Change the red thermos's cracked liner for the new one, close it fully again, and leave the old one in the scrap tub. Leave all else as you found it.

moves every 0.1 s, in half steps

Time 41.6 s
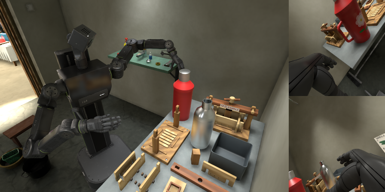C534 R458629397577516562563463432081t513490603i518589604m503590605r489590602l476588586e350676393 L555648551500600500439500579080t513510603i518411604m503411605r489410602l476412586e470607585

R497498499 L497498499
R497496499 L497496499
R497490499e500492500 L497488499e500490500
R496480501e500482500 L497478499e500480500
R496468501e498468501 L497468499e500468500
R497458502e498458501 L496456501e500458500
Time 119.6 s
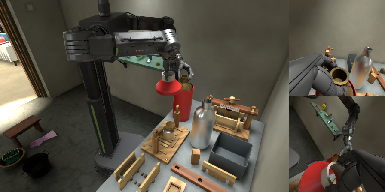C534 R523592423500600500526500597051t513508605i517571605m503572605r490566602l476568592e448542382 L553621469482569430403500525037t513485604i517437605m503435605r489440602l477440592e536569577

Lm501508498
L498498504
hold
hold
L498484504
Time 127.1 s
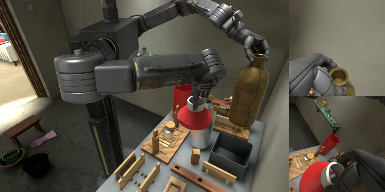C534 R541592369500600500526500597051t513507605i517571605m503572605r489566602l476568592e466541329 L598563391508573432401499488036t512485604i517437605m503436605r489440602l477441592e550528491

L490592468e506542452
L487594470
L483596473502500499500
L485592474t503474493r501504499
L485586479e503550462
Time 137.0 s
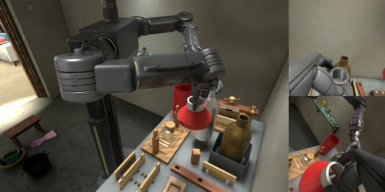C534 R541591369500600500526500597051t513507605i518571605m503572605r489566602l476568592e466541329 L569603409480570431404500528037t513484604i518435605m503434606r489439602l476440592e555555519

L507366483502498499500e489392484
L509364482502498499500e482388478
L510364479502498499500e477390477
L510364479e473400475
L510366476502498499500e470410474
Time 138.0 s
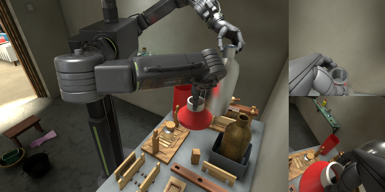C534 R541592369500600500526500597051t513507605i518571605m503572605r489566602l476568592e466541329 L574556400482572433403500526037t513484604i518435605m503434606r490439602l476440592e547520510

L501458494
hold
L499488503
hold
Rt499520497r501499500
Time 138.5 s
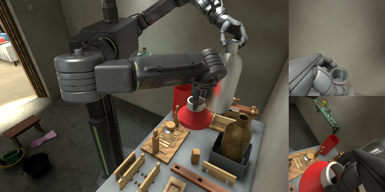C534 R541592369500600500526500597051t513507605i518571605m503572605r489566602l476568592e466541329 L575551398482572433403500526037t513484604i518435605m503434606r490439602l476440592e546518509

L498498504500498500500t503474492
hold
hold
Rt502520498i499487499r500498500
L496496505
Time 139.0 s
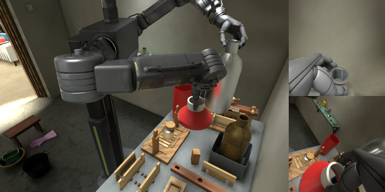C534 R541592369500600500526500597051t512507605i518571605m503572605r490566602l476568592e466541329 L575551398482572433403500525037t513484604i518435605m503434606r490439602l476440592e546518509

B496506500
B489516500
B481528500
B474538501
B469546501
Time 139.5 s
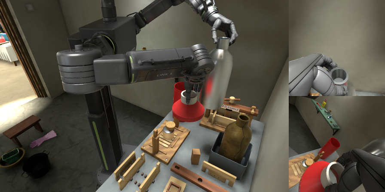C534 R537592380500600500526500597051t512507605i518571605m503572605r490566602l476568592e462541340 L571552409482572433403500525037t513484604i518435605m503434606r490440602l476440592e542518522

B466551501
B465552501
B465550501
Lt501474492r500502500 B468545501
B474539500
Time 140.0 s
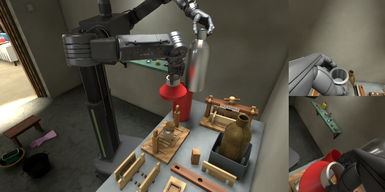C534 R527591412500600500526500597051t512507605i518571605m503572605r490566602l476568592e452541371 L561551442483572433403500525037t513484604i517435605m503434606r490440602l476440592e531518551

B480530500
B487519500
hold
hold
hold
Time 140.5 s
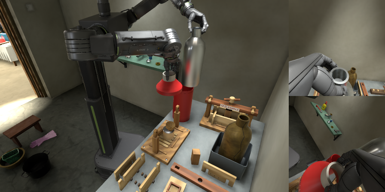C534 R524591423500600499525501597051t512507605i518571605m503572605r490566602l476568592e449541381 L558551452483572433403500525037t513484604i517435605m503434606r489439602l476440592e528518561

hold
Rt503520498
hold
hold
hold
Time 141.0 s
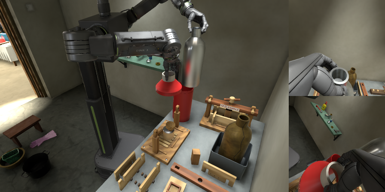C534 R523591422500600500526500597051t514508605i517571605m503572605r490566602l476568592e449541381 L557551452483572433403500525037t512484604i517435605m503434606r489439602l476440592e528518562

Rt500520497r500499500
hold
hold
hold
hold
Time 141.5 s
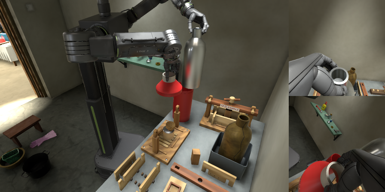C534 R524592422500600500526500597051t514508605i517571605m503572605r490566602l476568592e449541381 L557551451483572433403500525037t512484604i517435605m503434606r489439602l476440592e528518561

Lt504474492
hold
Rt499520498
hold
hold
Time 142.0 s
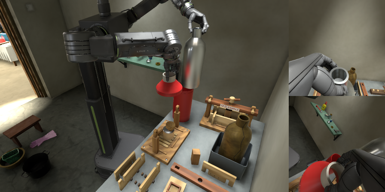C534 R524592422500600500526500597051t512508605i517571605m503572605r490566602l476568592e449541381 L558551451483572433403500525037t514484604i517435605m503434606r489440602l476440592e528518561

L495500513
L493504525
L490510538
L486516551502500499500
L484522562
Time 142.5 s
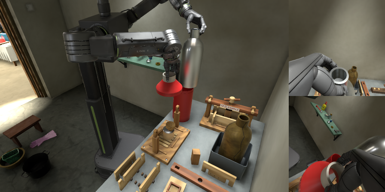C534 R524592422500600500526500597051t512507605i517571605m503572605r490566602l476568592e449541381 L556554456483572433403500525037t514484604i517435605m503434606r489440602l476440592e528518566

L482524569
L481526571501500497500t501474493m501510497r500502500e492512562
Rt502520497 L482530569e489512558
L485534552502500499500
L489538534
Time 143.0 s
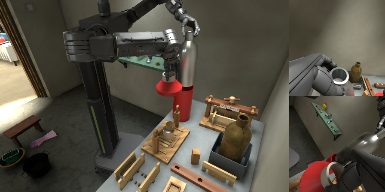C534 R523591422500600500526500597051t513508605i517571605m503572605r490566602l476568592e449541381 L553560469484573433403501524037t513484604i518435605m503434606r489440602l476440592e526521578

L494542516
L497546507
L497554502
L496564501502500499500
L494580499e524544486
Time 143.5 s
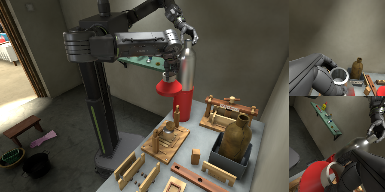C534 R524592422500600500526500597051t513508605i517571605m503572605r490566602l476568592e449541381 L553571470484573434403501525037t513484605i518435605m503434606r489440602l476440592e529527579

L494592499e526552482
L495598496502500499500
L495602496502500499500
L496604498
L497606499502500499500e522576482
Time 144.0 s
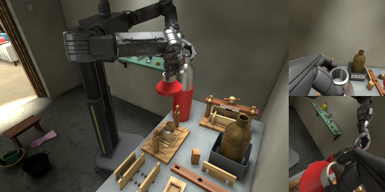C534 R524592422500600500526500597051t513508605i517571605m503572605r490566602l476568592e449541381 L553592468484574435403501525037t513484605i518435605m503434606r489440602l476440592e534539576

L497608502e518578487
L497608502e514580485
L495608503t503474492r500503500e510584490
Re506502501 L497600502e506580488
L498578504500500500500e503562493
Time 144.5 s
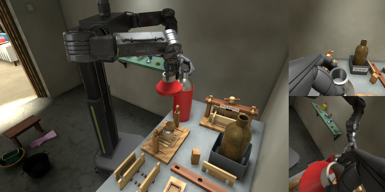C534 R524592422500600500526500597051t513508605i517571605m503572605r490566602l476568592e449541381 L553614468484575435403501525037t513484604i518435605m503434606r489440602l476440592e537556574

L498554504e501542494
L498532504
L498518504
L498508504
hold
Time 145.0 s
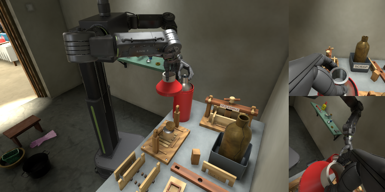C534 R524591422500600500526500597051t513508605i517571605m503572605r490566602l476568592e449542381 L553621468484575435403501525037t514484604i518435605m503434606r489440602l476440592e537562573

hold
hold
R502498511500496500500 L498500501t501486497i500508499m500505499r500502500
R509498520500492500500 Lt499500500i499500500m500500501r500499500
R521498537500484500500 Lt500501500i500499500m500499500l500499500
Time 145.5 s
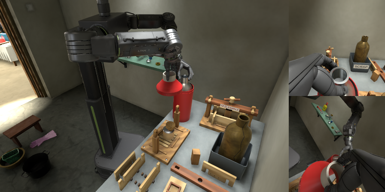C534 R524591423500600500523500597051t513508605i517571605m503572605r490566602l476568592e450541381 L553621468485575435403501525039t514486605i518434606m503434606r489440603l476440592e537562573

R529498553500478500500 L498500504t500501500i500498500m500498500r500497500l500498500
R537498564500472500500e578482529 Lt500501500i500498500m500498499r500497500l500497500
R541498574500468500500e585480536 L500496507t500502500i500498500m500497500r500497500l500496500
R542498575500466500500e590484542 L503482518t499510500i500492500m500493500r500489500l500488500
R543498577500466500500e591490547 L504464531t498499500i500499500m500504500r501498500l501495500
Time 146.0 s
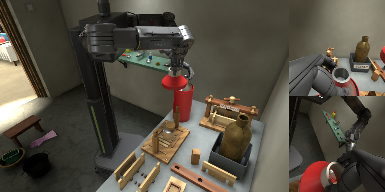C534 R533592436499600500502500600051t513508605i517571605m503572605r490566602l476568592e465538386 L553620469484575435403501525050t514491605i518428606m503428606r489432603l476430592e537562574

R543498577501466497500e588496551 L509450548t499488499i500506500m500505499l501500500
R543498577501466497500e586498555 L515450560498504501500t501475495i500514498m500509498
R543498577501466497500e585502560 L529484570497510502500t500499500i500500499m500502500l500500499
R542498575500466500500t500520498e584504566 L542528575494518502500i500501500m500501500l500501500
R544500574500466500500e582510570 L555570579492522503500i500498501
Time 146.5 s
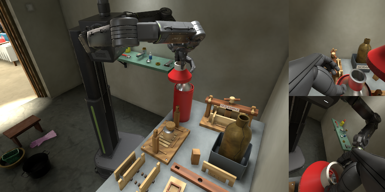C534 R542591451500600500478500598051t513508605i517571605m503572605r490566602l476568592e482537398 L559617482480573435405501531036t513483604i518434605m503435605r490435603l477433592e533556585

R544500574500466500500e578510575 L558592581491526504500l500501500
R544500574502468499500e573512578 L560602580492526506500t500501500
R542500571502468499500e570512583 L556602578492526506500
R534504559501472497500e559506578 L551596570492524503500
R525508546499478498500e542498568 L540588558492522503500
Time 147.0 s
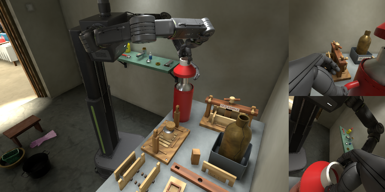C534 R551592465500600500457500590051t512508605i517571605m503572605r490566602l476568592e496539413 L571637497466568435412500547037t513486605i518436606m503436605r490435603l477434592e532564588

R514512527e527498547 L523570533
R505512514500494500500e517504527 L507548510498508501500
Re509506513 L497526495
hold
L495502496500500500500
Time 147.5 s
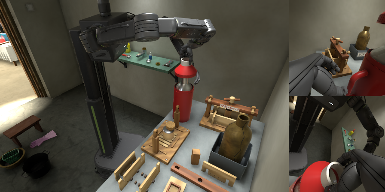C534 R553594468500600500453500589051t512508605i517571605m503572605r490566602l476568592e500539419 L572645500462567436414500552037t513486605i518436606m503436605r490435603l477434592e532571585

hold
hold
hold
hold
L496498498
L497498495
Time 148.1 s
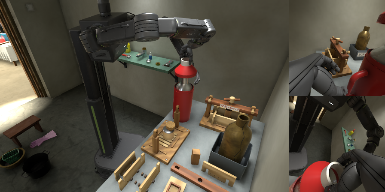C534 R553594468500600500454500589051t512508605i517571605m503572605r490566602l476568592e500539419 L572645500462567436414500552037t513486605i518436606m503436605r490435603l477434592e532571585

hold
Rt502520498
hold
hold
R498506497 L493502493
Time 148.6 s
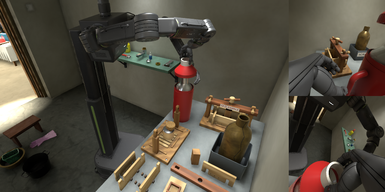C534 R553594468500600500454500589051t513508605i517571605m503572605r490566602l476568592e500539419 L572645499462567436414500552037t513486605i518436606m503436605r490435603l477434592e532571585

R497514495 L487510485500498500500
R498532494 L479522473
R497548495 L475532464500496500500
R498564497e508530504 L470542457
R496572498 L470546453500496500500
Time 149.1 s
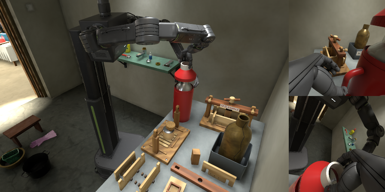C534 R553601467500600500454500589051t513508605i517571605m503572605r490566602l476568592e500543418 L569650494462567436414500550037t513486605i518436606m503436605r490435603l477434592e532576583

R496566498 L470546453
R496556498 L472542456t500497500i500503500m500502500r500503500l500503500
R497544499 L476534465t500492500i500509500m500508500r500509500l500509500
R496536501 L480524475t500488500i500512500m500512500r500513500l500512500
R496530501 L488514486t500496500i500502500m500503501r500506500l500506500
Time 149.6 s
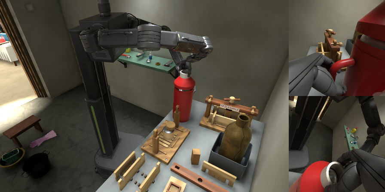C534 R553613467500600500454500589051t513508605i517571605m503572605r490566602l476568592e502548419 L564658486463567435413500550024t513479605i518443606m503442605r490442603l477441592e530585578

R496526501 Lt500492498i500505498m500502499r500506499l500505500
R497520499 L496502498t500499500i500503500m500502500l500502500
R497514499 Lt500497500m500505500
Lt500499501r500501500l500501500
Lt501492498i500504499m500502499
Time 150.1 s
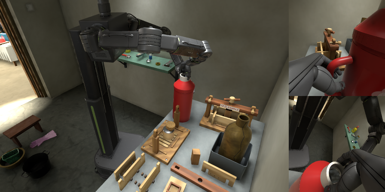C534 R553617467500600500454500589051t513507605i517571605m503572605r490566602l476568592e502551419 L564659485463567435413500549014t513474604i518448606m503447605r490448602l477446592e530587577

Lt500499500i500501500m500501500
hold
hold
R496502501500524500500t500520497r501498499
R496502501500552500500e475506457
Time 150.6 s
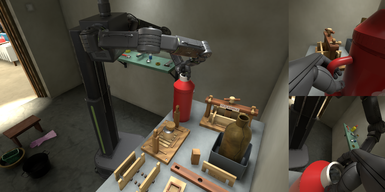C534 R553617467500600500459500591051t512507605i518571605m503572605r490566602l476568592e502551418 L564659485463567435413500549012t513473604i518449606m503448605r490448602l477446592e530587577

R497504502499586498500
R498504501501610497500
R498504501501626497500t503520498e448466436
R498502501502628499500
R498502501503612498500e475432488
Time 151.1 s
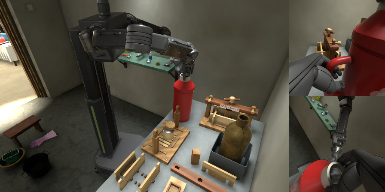C534 R553618468500600498534502594051t512507605i518571605m504572605r490566601l476568592e493546406 L563659485463567435413500549012t513473604i518449606m503448605r490448602l477446592e530586577

R499502503504592499500
R499504503502576499500
R498504501502568499500e516382593
R499502498500558500500e515408585
R496502498501546502500t504521498r500498500
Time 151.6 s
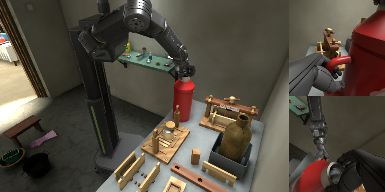C534 R553618468500600500574500567051t512507605i518571605m504572605r490566601l476568592e493525416 L563659485463567435413500550012t513473604i518449606m503448605r490448602l477446592e530586577

R497504499501538502500e502496506
R497502499500534500500
R499502498499534498500
R499502498499534498500e498552458
R499502498499534498500
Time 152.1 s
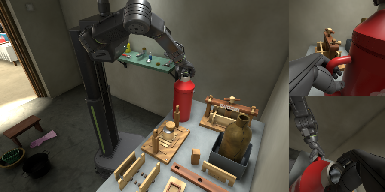C534 R553618468500600500589500545051t513507605i518571605m503572605r490566602l476568592e492528413 L564659485463567435413500549012t513473604i518449606m503448605r490448602l477446592e530587577

R499502498499538498500e502558467
R500504500500562500500e507566475
R501504497500592500500
R501504497500618500500
R502504499499630498500e550524562
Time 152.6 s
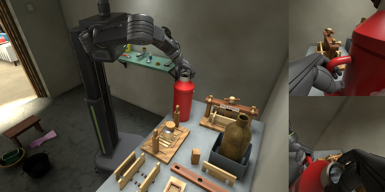C534 R553618468499600500600501493051t514507605i518571605m504572605r490566602l476568592e494538410 L563659485463567435413500549012t513473604i518449606m503448605r490448602l477446592e530587577

R502504499499634498500e556500592
R502504499499630498500e554478613
R499504498497608499500e542472607
R499504498497582499500e529472592
R498502497497560499500e520478574 Ll501501500
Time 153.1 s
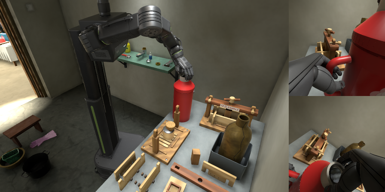C534 R554618468500600501567501426051t513507605i518571605m503571605r490565602l476568592e503535429 L564659485463567435413500550012t513473604i518449606m503448605r490448602l477446592e530586577

R498504497497550499500e513480564
R497498499500490500500e498508487
R497498499e496516469
R498500497e495518465
Rt499520498e498504489
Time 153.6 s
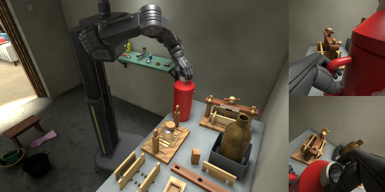C534 R554618468500600501567501426051t516507605i517571605m503571605r490565602l476568592e504535430 L564659485463567435413500549012t513473604i518449606m503448605r490448602l477447592e530586577

hold
Ll499500500
Rt498514499i499492499m501497500r500500501
Rt500503500i500498500m500499500r500499500
Rt501499500i500501500m500501500r500501500l500501500
Rt501499500i500501500m500502500r500502499l500502500
Rt500498500i500502500m500502500r500503500l500503500
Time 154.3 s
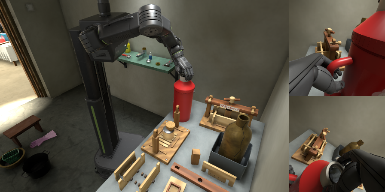C534 R554618468500600501567501426054t516505605i517572605m503572605r490565602l476568592e503534430 L564659485463567435413500549012t513473604i518449606m503448605r490448602l476447592e530586577

Rt500498500i500503500m500503500r500503500l500503500
Rt499493500i500507500m500507500r500509500l500506499
Rt498494500r500513500l501508498
hold
Rt498499499
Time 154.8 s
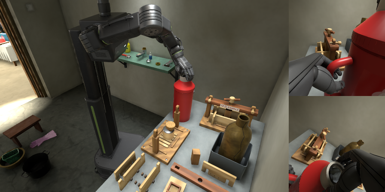C534 R554618468500600500567501426068t515498605i517579605m503580605r490579602l477578591e503534430 L564659485463567435413500549012t513473604i518449606m503448605r490448602l476447592e530586577

R497498499500492500500l500503499
R497498499500466500500
R496498498502436499500t499500500
R496498498502400499500
R493498497502376499500e454508405
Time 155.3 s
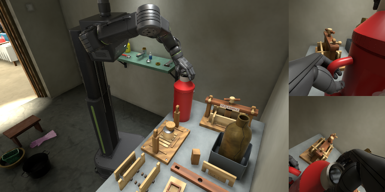C534 R554618468499600501586501448069t513499604i517580605m503580605r490580602l477581589e501534424 L564659485463567435413500549012t513473604i518449606m503448605r490448602l476447592e530586577

R493498497502360499500e446526394
R493498497501360497500e446534401
R495498496501372497500e455530424
R496498498501386497500
R497498499503396498500e487498485
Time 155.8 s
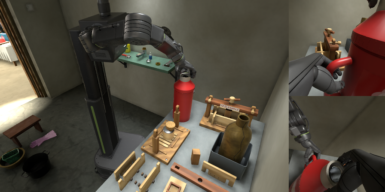C534 R553619467498600499593502537068t513499604i517580605m503580605r490580602l477581589e491537407 L564659485463567435413500549012t513473604i518449606m503448605r490448602l476447592e530587577

R500496500503406498500
R503494501504412495500
R503496501502416496500
R499498498503402498500
R496498498502382499500
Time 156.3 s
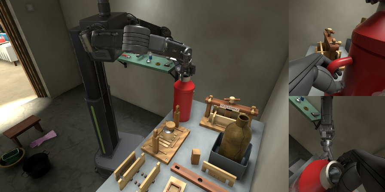C534 R554618467499600499552501585068t513499604i517580605m503580605r490580602l477581589e490548402 L564659485463567435413500549012t513473604i518449606m503448605r490448602l476447592e530586577

R494498499504364499500e540592540
R494496502504354499500t500502500i501498500m500498500r500498500l500499500
R493496505504364499500t500504500m500499500r500497500l500497501e564534589
R493498505504382499500t500501500i500499500r500498500l500501500e563500595
R495498503502418499500t500504500i500497500m500498500r500498500l500499501e549478578
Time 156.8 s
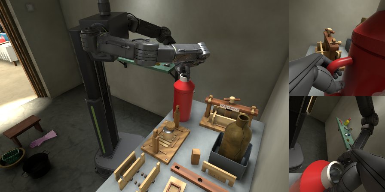C534 R553618467500600501471499596065t513501604i518578605m503579605r490578602l477579590e499560414 L564659485463567435413500549012t513473604i518449606m503448605r490448602l476447592e530586577

Rt500501500i500499500
Ri500499500
Rt500501500i500498500r500498500
Rt499505500i500494500m500495500r500494500l500495501
Rl500495501
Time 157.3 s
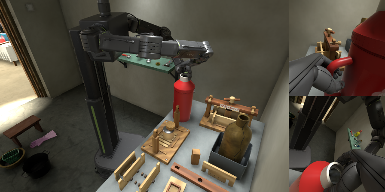C534 R553618467500600501446499584059t513504604i518575605m503576605r490575602l477577591e503557419 L564659485463567435413500549012t513473604i518449606m503448605r490448602l476447592e530586577

R497498499t500505500i500494500m500495500r500494500l500495501
Rt500499500i500499500m500495500l499498499
Rt500507500i500496500m500499500r500496500l499498499
Rt501516499i500492500m500498500
Rt501524497i499488499m500496499
